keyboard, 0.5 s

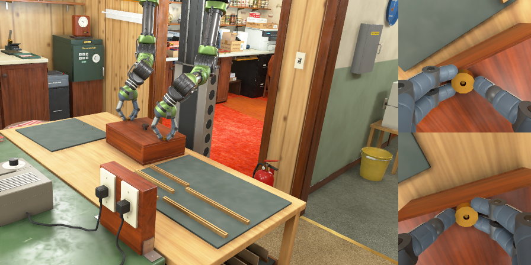R -291 566 1721, 1 100 0, 86 -1 51, 16, tips 0 -17 145, 12 15 146, -12 16 147. L -99 565 1508, 1 100 0, -99 1 -16, 17, tips 0 18 145, 12 -16 146, -12 -16 146. Base. Camera 675, 3 34 94, 100 -9 0

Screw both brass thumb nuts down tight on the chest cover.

R> w1 e47 x1 thumb 0 -10 3 index 0 7 2 middle 0 9 3 L> d1 w1 e49 x1 thumb 0 9 3 index 0 -7 2 middle 0 -6 2
